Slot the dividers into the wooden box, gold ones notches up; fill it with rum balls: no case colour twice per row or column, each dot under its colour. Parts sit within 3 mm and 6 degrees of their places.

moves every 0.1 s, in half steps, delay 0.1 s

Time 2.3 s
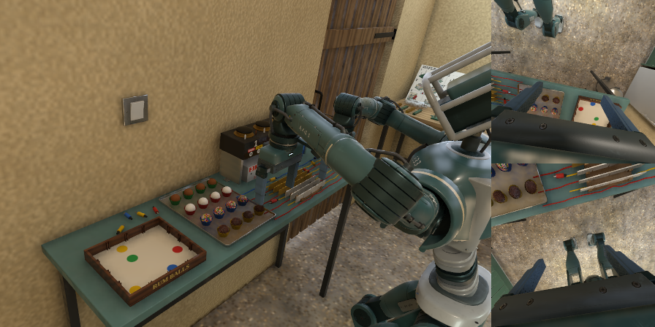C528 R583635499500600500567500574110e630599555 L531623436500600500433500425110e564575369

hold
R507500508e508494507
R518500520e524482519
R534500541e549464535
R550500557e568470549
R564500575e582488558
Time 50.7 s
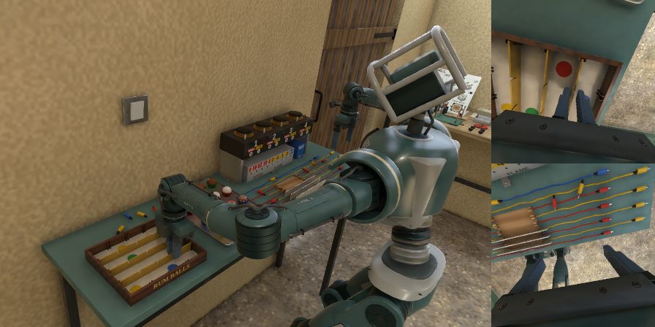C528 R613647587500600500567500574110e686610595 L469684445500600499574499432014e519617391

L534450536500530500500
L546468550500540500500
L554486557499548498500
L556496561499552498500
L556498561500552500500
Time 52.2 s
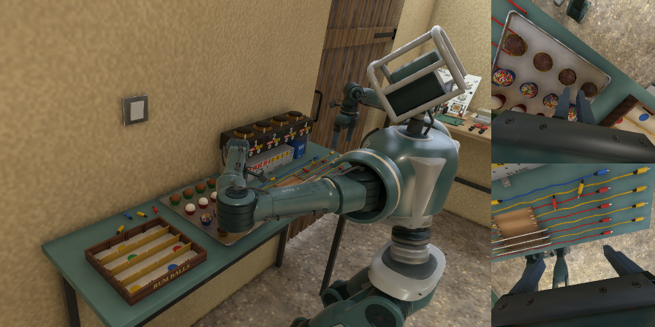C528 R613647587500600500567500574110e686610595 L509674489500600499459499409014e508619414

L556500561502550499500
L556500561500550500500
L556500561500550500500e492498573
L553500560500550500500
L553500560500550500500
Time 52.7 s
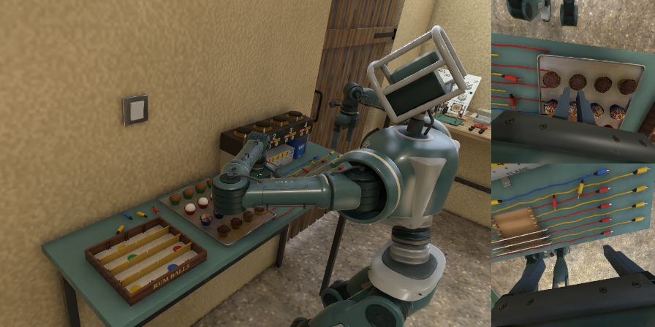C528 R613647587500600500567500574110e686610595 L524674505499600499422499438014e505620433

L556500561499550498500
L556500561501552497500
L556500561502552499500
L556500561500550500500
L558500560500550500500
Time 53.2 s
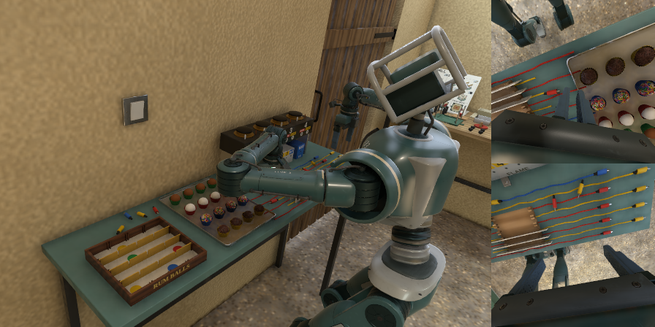C528 R613647587500600500567500574110e686610595 L539674521500600500402500481014e506621454

L558500560502550499500e527496574
L556500561502550499500e531494574
L556498561500550500500e535494572
L556500561500550500500e537494568
L556500561500550500500
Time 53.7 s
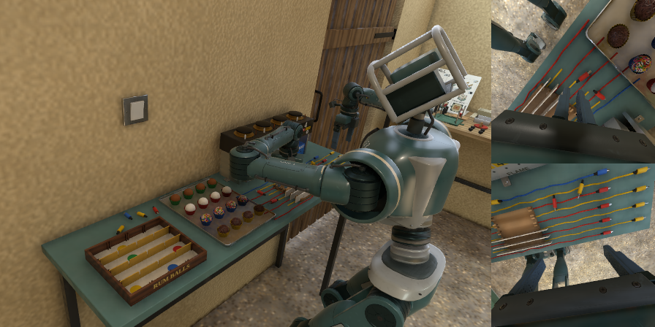C528 R613647587500600500567500574110e686610595 L554674538500600499404500528014e514621475

L554500557502548499500
L549498553502544499500
L539504542502534499500
L522516524500520500500
L508524510500510500500
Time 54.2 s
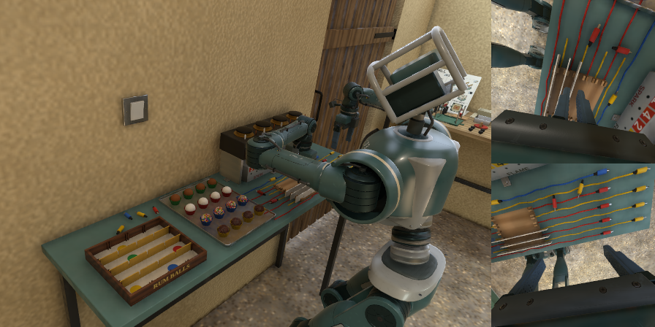C528 R613647587500600500567500574110e686610595 L568675552500600499423500564014e526620490

L502516504
hold
hold
hold
hold
L498516501
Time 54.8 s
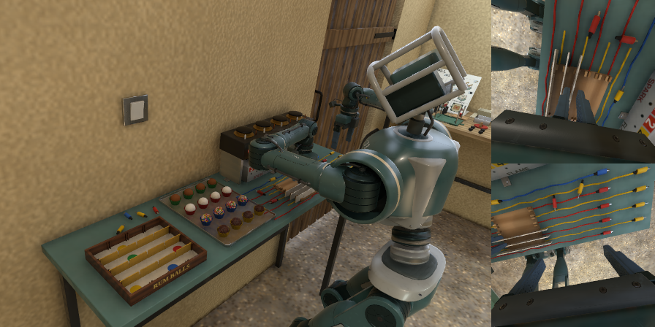C528 R613647587500600500567500574110e686610595 L569678554500600499426500568014e527622491

L498534501
L499542503
L501538502
L500522500
hold
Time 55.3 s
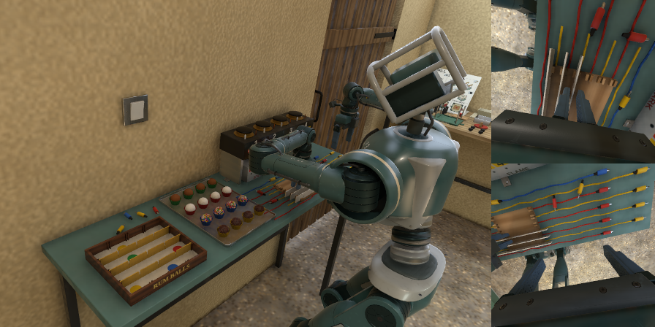C528 R613647587500600500567500574110e686610595 L568685554500600499426500567014e528626491

hold
hold
L500500500500500500495
hold
L500500500500500500495
L500500500500500500497
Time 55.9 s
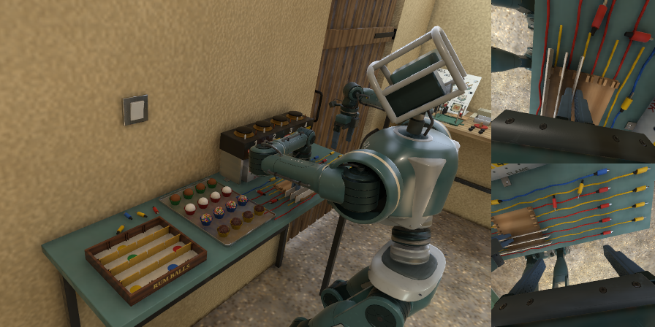C528 R613647587500600500567500574110e686610595 L568686554500600500426500568008e528626491

hold
hold
L500500500500500500497
hold
L500490500
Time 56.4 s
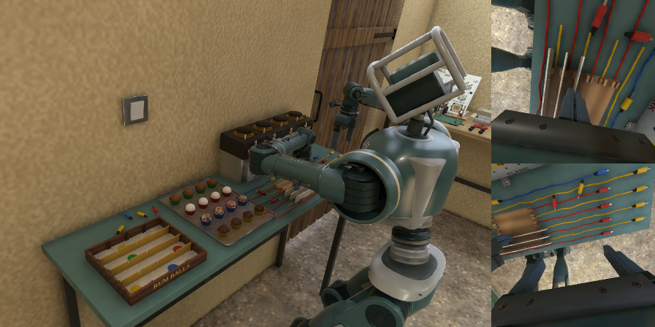C528 R613647587500600500567500574110e686610595 L568686554500600500426500568002e528626491

L500472500
L493450492500496500500
L482432480500492500500e475460479
L458436457500486500500
L431458428500476500500
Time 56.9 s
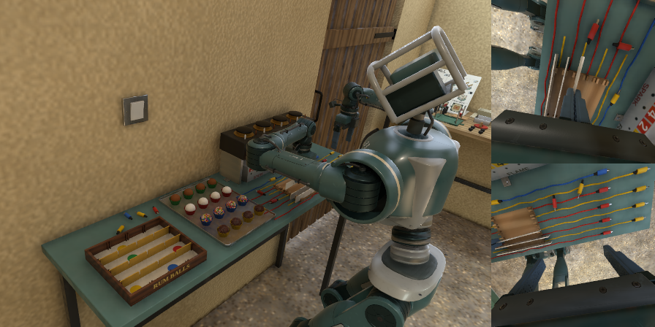C528 R613647587500600500567500574110e686610595 L566674551500600500424500564002e525621490

L413482411500468500500
L406494403500466500500
L406502403498464501500e445500379
L406502403497464499500e458496377
L406502403497466499500e469496376
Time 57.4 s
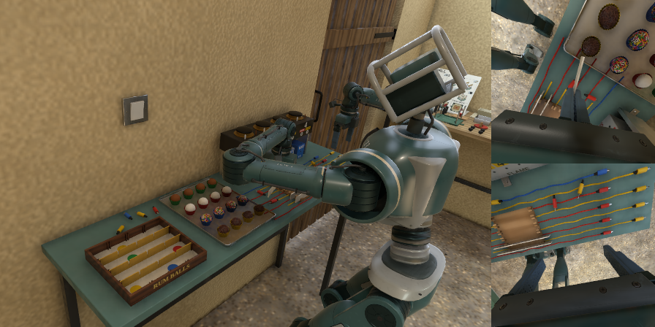C528 R613647587500600500567500574110e686610595 L542671527500600500408500539002e509619463

L408502402498466501500e479496375
L408502402498466501500e491498375
L406498403498466501500e502494378
L408500402498466501500e512496384
L409502404500464500500e519492394
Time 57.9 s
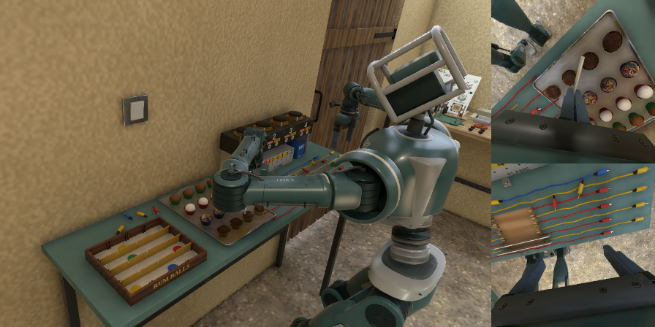C528 R613647587500600500567500574110e686610595 L517671500500600500400500508002e505618429

L407502405500464500500
L407498405498466501500
L407498405498466501500
L407500405500466500500
L409500404500466500500
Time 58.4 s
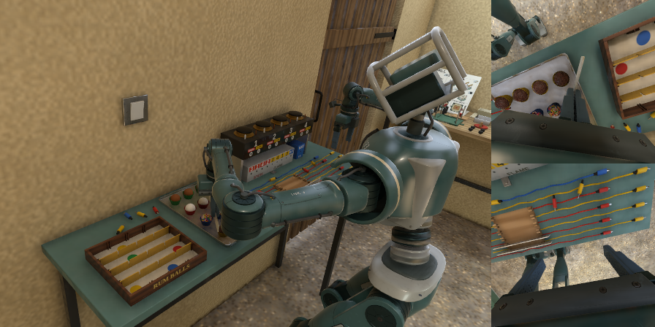C528 R613647587500600500567500574110e686610595 L492671474500600499403500475002e512616404

L409500404498466501500
L407500405498466501500e518490467
L407500405500464500500
L407500405501464502500
L407502405499466503500
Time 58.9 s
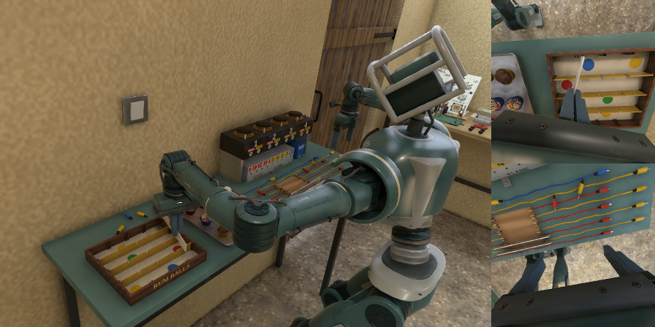C528 R613647587500600500567500574110e686610595 L468671448501600500416501445002e518615393

L413502411498468501500
L423508421498472501500
L442520445498480501500
L471534477501490502500
L492532498
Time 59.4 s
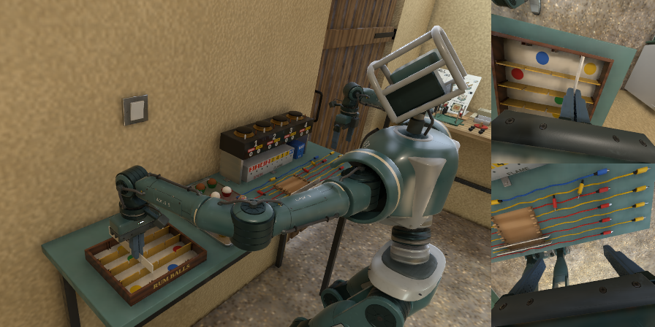C528 R613647587500600500567500574110e686610595 L448674428501600499432500427002e516616396

L501516502
hold
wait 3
L500502500
L500506500498500501500
L500510500
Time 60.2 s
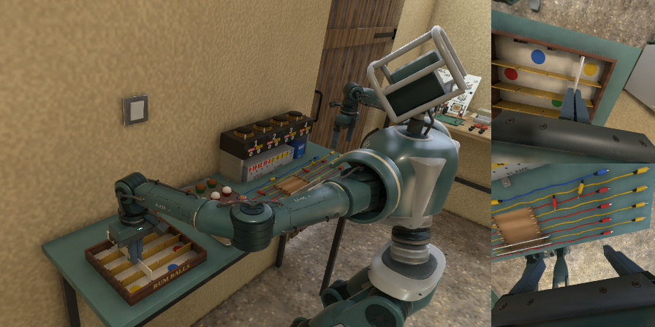C528 R613647587500600500567500574110e686610595 L448677428500600499432500426002e516617396

L501512502
L500512500
L500512500502500504500
L500510500505500504500
L500508500
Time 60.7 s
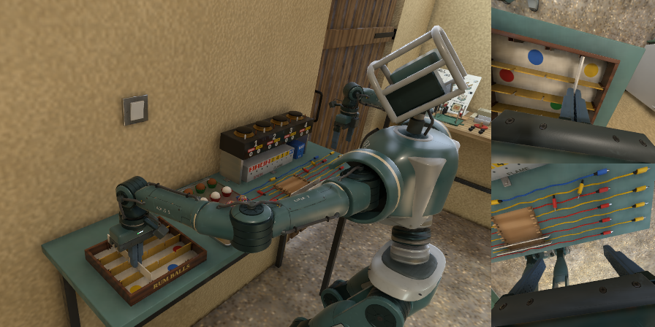C528 R613647587500600500567500574110e686610595 L448680428499600499432498426002e516617396

L500506500
L500506500501498502500
L500506500
L504506498
L504506498
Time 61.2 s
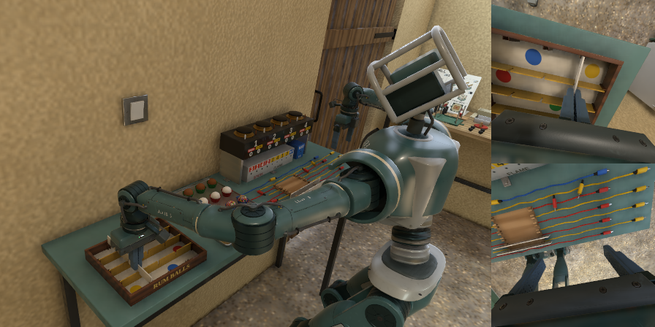C528 R613647587500600500567500574110e686610595 L448682428497600501433499426002e517618394

L502508499499500498500
L502512499498500496500
L500512500497500495500
L500510500
L498510501
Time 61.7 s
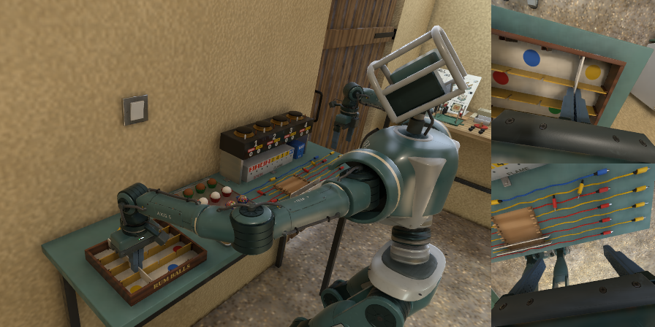C528 R613647587500600500567500574110e686610595 L448684427499600500433499426002e516618396

L500508500
L500506500497500499500
L500504500
L498504501500500500500
hold
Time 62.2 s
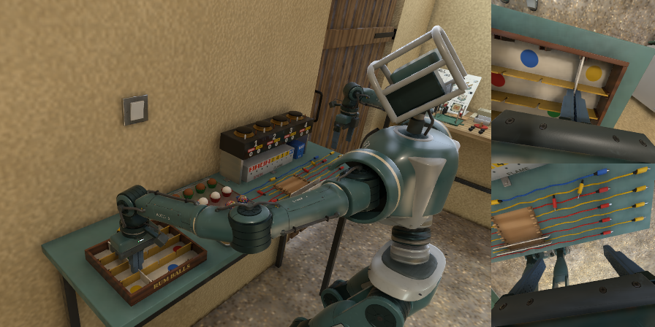C528 R613647587500600500567500574110e686610595 L448686427500600498433498426002e516619397

hold
L500502500
hold
hold
hold
L500500500
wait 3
L500500500500500500512
hold
hold
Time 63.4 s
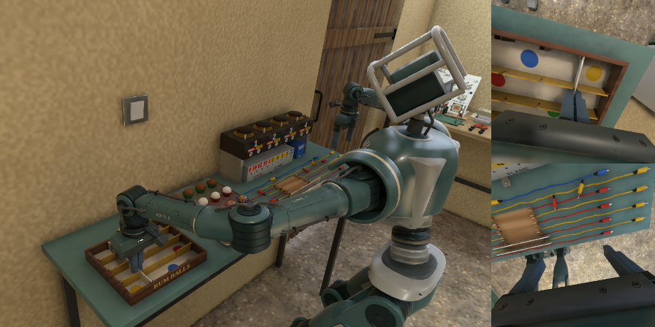C528 R613647587500600500567500574110e686610595 L448686427500600498432499426007e516619397

hold
L500498500
L500486500
L501470502
L518452515500506500500
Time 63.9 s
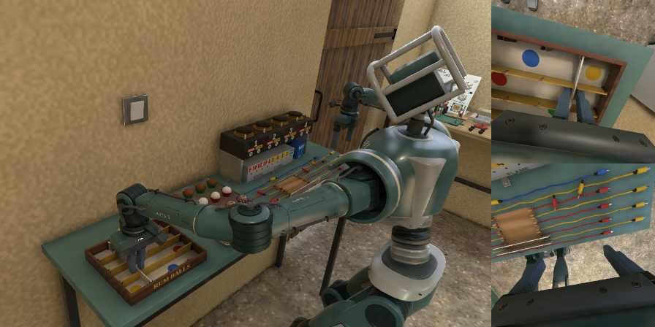C528 R613647587500600500567500574110e686610595 L448684428500600499432499426014e516619396

L538444536500514500500
L563458561500524500500
L583480580500530500500
L592494589500532500500
L596500591500534500500
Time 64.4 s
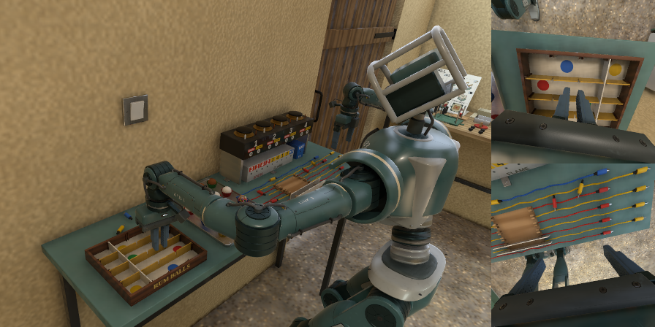C528 R613647587500600500567500574110e686610595 L463674442499600499420499440014e519616392

L596502591499534498500
L594502592499534498500
L594502592501534497500e479504532
L594502592502534499500e475500541
L594500592502534499500
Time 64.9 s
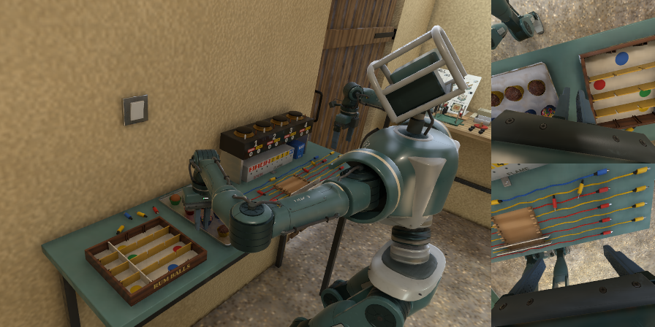C528 R613647587500600500567500574110e686610595 L489674467499600499405499468014e516617396

L594500592499534498500
L594500592499534498500
L593500591502534499500
L593500591502534499500
L594500592500534500500e478510606
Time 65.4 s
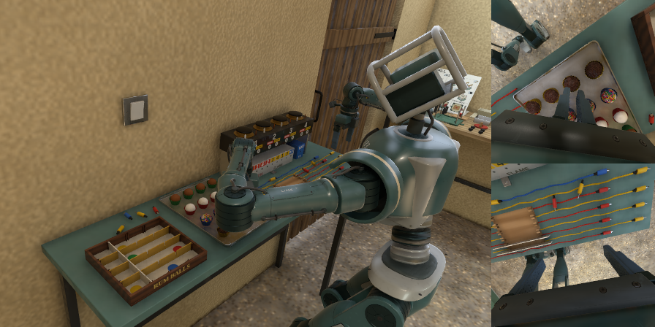C528 R613647587500600500567500574110e686610595 L514674492499600499400499499014e508620415

L594502592499534498500e485506615
L593500591501534497500e496506618
L595500590502534499500e507508621
L596500591502534499500e518506625
L594500592502534499500
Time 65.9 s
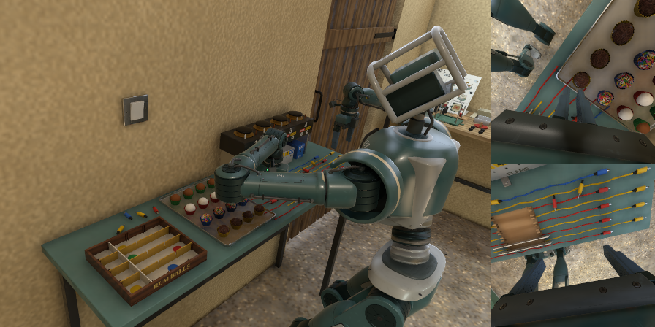C528 R613647587500600500567500574110e686610595 L539674517500600499405500531014e505622446

L594500592500534500500
L594500592500534500500
L593498591501532497500
L585498581501530497500
L573500572502526499500
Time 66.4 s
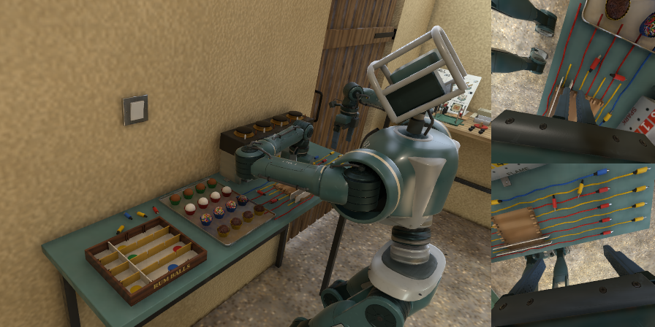C528 R613647587500600500567500574110e686610595 L564674541500600499419501558014e517623479

L547512549502518499500
L522522524502508499500
L506518506
hold
hold
